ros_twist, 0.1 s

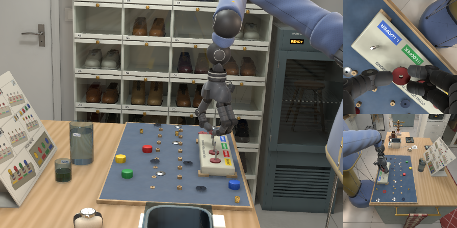R 526 -184 87, 0 -1 -100, -69 72 0, 23, tips 0 -23 158, 15 22 160, -15 23 160. Camera 563 1376 610, 6 -96 -29, -100 -8 4

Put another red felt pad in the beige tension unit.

twist: {linear: {x: 0.002, y: 0.001, z: -0.015}, angular: {x: 0.00, y: 0.00, z: 0.00}}
gripper: {position: 0.008}
thumb: {thumb_x: 0.000, thumb_y: 0.000, thumb_z: 0.000}
index: {index_x: 0.000, index_y: 0.000, index_z: 0.000}
middle: {middle_x: 0.000, middle_y: 0.000, middle_z: 0.000}
